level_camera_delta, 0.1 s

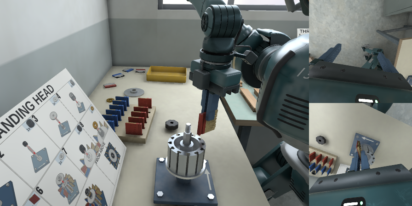R 129 262 458, -1 100 2, 49 2 -87, 6. L 488 275 -75, 1 100 0, -90 1 43, 110. Base. Camera 449, 0 45 89, 100 0 0

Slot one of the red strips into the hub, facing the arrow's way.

R502505496499505499495 L500500500 B500500500
